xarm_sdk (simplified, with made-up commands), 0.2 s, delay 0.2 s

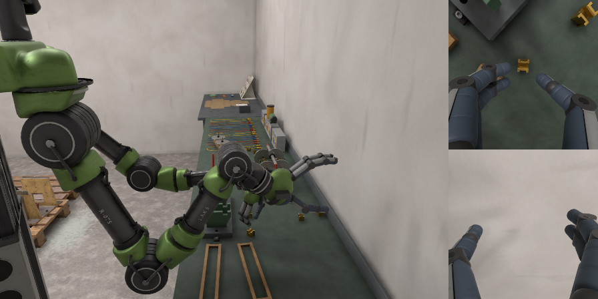R 603 -462 1260, 91 -42 -2, 2 -1 100, 117, tips 0 -67 146, 12 66 146, -12 67 146. L 657 -83 940, -3 12 -99, 97 23 0, 34, tips 0 26 145, 12 -25 146, -12 -25 146. Base. Camera 66 -910 1600, 47 81 -35, 86 -51 -2
right.set_servo_cartesian([603.3, -462.2, 1260.0, 91.2, 0.2, 65.0])
right.set_gripper_position(787)
right.move_thumb(0.0, -67.4, 145.9)
right.move_index(11.5, 66.4, 146.2)
right.move_middle(-11.5, 66.5, 146.4)
left.set_servo_cartesian([657.0, -83.3, 940.2, -179.8, -7.0, 103.0])
left.set_gripper_position(230)
left.move_thumb(0.0, 26.4, 145.1)
left.move_index(11.5, -24.6, 146.3)
left.move_middle(-11.5, -25.1, 146.3)
base.move(0.0, 0.0, 0.0)

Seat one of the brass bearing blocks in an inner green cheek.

right.set_servo_cartesian([603.2, -462.5, 1259.9, 91.2, 0.2, 65.0])
right.set_gripper_position(789)
right.move_thumb(0.0, -68.2, 145.7)
right.move_index(11.5, 66.6, 146.6)
right.move_middle(-11.5, 66.6, 146.4)
left.set_servo_cartesian([656.5, -82.8, 931.1, -179.8, -7.0, 103.0])
left.set_gripper_position(232)
left.move_thumb(0.0, 26.4, 145.0)
left.move_index(11.5, -24.8, 146.1)
left.move_middle(-11.5, -25.6, 146.2)
